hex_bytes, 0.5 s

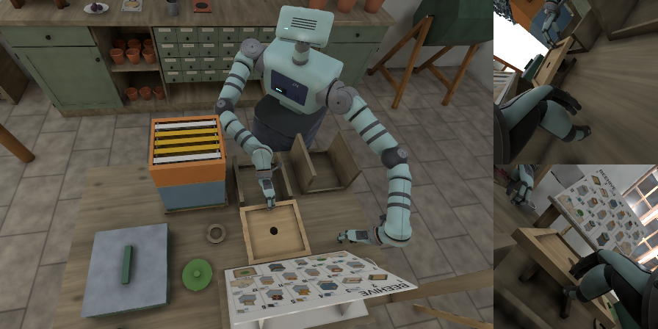R 162 892 419, 6 93 -35, 16 -36 -92, 15, tips 12 25 105, 21 52 106, 6 52 107. L 477 935 298, 0 100 0, 99 0 -13, 31, tips 12 -18 104, 18 -61 105, 4 -61 105. Base. Camera 985, 7 82 57, 100 -8 0

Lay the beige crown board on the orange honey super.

800A2F261800800800FF48008008008008008008008008008058027FB8008008009E0800800800800800800800800800800800800
